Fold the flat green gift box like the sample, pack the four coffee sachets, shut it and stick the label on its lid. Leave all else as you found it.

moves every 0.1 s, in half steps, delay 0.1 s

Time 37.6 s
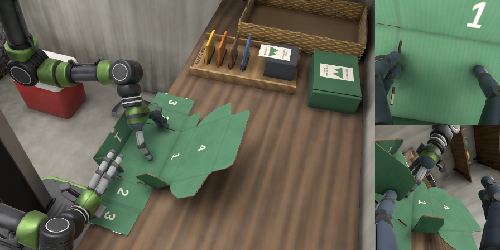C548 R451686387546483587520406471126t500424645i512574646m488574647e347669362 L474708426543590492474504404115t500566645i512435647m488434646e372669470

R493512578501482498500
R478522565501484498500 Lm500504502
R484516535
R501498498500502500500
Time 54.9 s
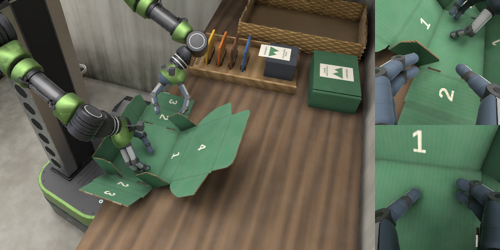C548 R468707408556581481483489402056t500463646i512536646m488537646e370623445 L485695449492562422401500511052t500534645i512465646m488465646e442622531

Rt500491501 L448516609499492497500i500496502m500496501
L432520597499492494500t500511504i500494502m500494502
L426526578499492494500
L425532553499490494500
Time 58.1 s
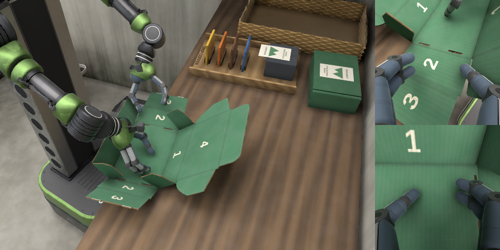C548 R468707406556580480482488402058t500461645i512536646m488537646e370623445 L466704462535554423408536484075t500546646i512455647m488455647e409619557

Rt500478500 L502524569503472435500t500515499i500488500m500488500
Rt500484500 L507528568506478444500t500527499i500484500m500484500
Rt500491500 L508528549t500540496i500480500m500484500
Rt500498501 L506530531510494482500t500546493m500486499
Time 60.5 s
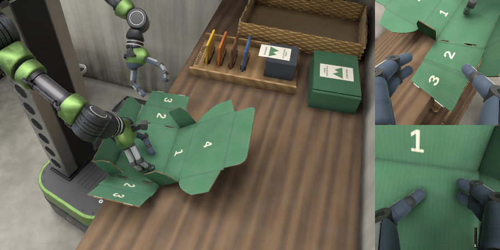C548 R470707408557580483492485401048t500471643i512537646m488537646e373623443 L469694475548547426416548476077t500548645i512453646m488453647e395614559

Rt500475503 L499512497500510524500t500497500i500504500m500503500
R497528505497500505500t500473503 L498512499503508524500t500499500i500501500m500501500
Rt500472503 L498510499503508524500t500492499i500507500m500507500
R497528508t500471502 L498510499503510524500t500497500i500504500m500503500
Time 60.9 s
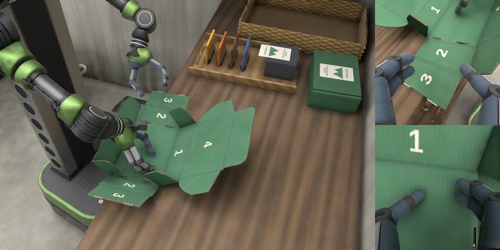C548 R470707407557581483492485401050t500470644i512537646m488537646e373623443 L468696475538553424409537480071t500544645i512457646m488456647e397616555

Rt500471502 L500512500500510524500t500495500i500505500m500505500
Rt500471501 L499512502500510524500t500496500i500505500m500505500
Rt500470501 L499510502500510524500t500495500i500505500
L498510503503510524500t500495500i500505500m500505500
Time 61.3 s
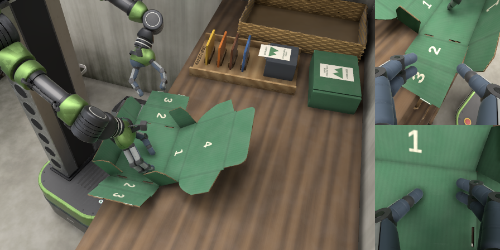C548 R470707407557581483492485401052t500468645i512537646m488537646e373623443 L467698475526558423404524486060t500539645i512462646m488461647e401618550

Rt500469500 L499510502503510524500t500495500i500505500m500505500
L498512503503510524500t500499500i500501500m500501500
Rt500468499 L501510503502510523500t500492498i500506499m500507499
L501508503t500499500i500502500m500503500
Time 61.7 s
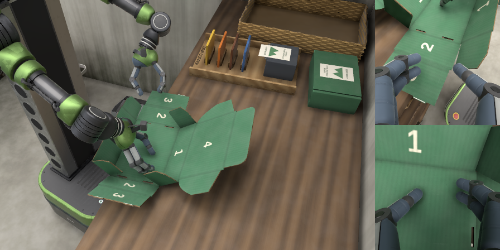C548 R470707407557581483492485401053t500467645i512537646m488537646e373623443 L465699475512562422401509492050t500534645i512467646m488466647e408620546

Rt500469499 Lt500492499i500506499m500506499
L502502501t500502501i500500501m500500501
Rt500481500 L502500501501500503500
Rt500487500
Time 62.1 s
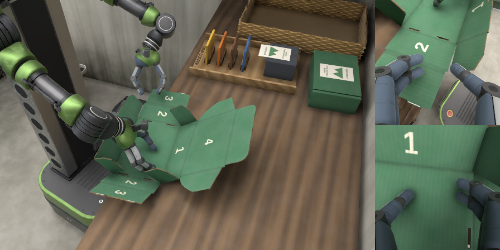C548 R471706407557581484492487401069t500451645i512537646m488537646e373623443 L465700476507563422400505494040t500528645i512471646m488471646e409621546

Rt500493501 Lm500499500
Rt500498501 L502502497500500500500
Rt500502502
Rt500505502
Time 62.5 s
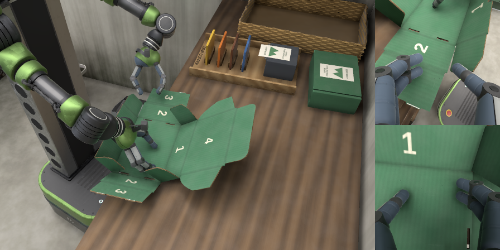C548 R471706408557581486492488401074t500445645i512537646m488537646e374623443 L465700476507563422400504494046t500532645i512469647m488469647e409621545

Rt500508502
Rt500510502
Rt500512501
Rt500514501 L503502495
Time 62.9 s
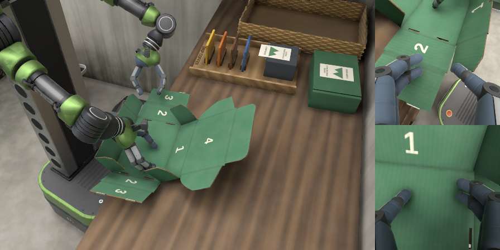C548 R471706409557581486492489401071t500449646i512537646m488537646e374623443 L465700476507563422400504494046t500532645i512469647m488469647e410621546

Rt500516501
Rt500517501 L503502495
Rt500519500
Rt500520500
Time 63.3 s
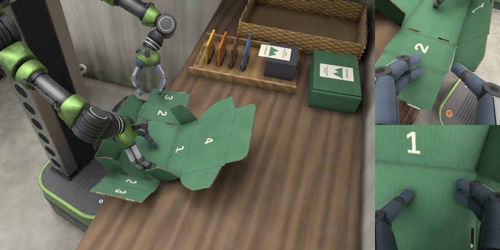C548 R471707409557581487492489401068t500452646i512537646m488537646e373623443 L465700476507562422400504494046t500532645i512469647m488469647e410621545

Rt500522500
Rt500523499
Rt500524499
Rt500520498
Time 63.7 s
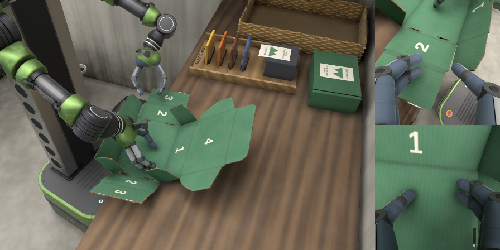C548 R471707409557581486492489401057t500463645i512537646m488537646e373623443 L465700476507562422400504494046t500532645i512469647m488469647e410621545

hold
Rt500504501
Rt500496503
Rt500490504
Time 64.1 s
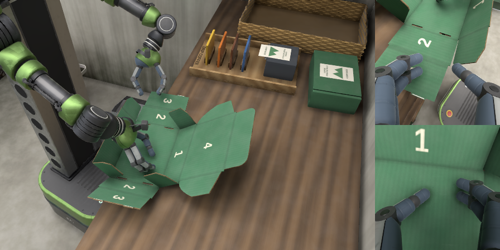C548 R471708408556581483492485401039t500481642i512537646m488537646e373623443 L465700476507563422400504494046t500532645i512469647m488469647e410621545

Rt500485505
Rt500481505
Rt500477504
Rt500474504
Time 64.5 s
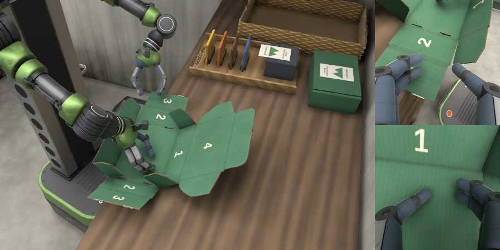C548 R470708408556581482492484402040t500480643i512537646m488537646e373623443 L465700476507563422400504494046t500532645i512469647m488469647e410621545

Rt500471503
Rt500469503
Rt500467502
Rt500465502
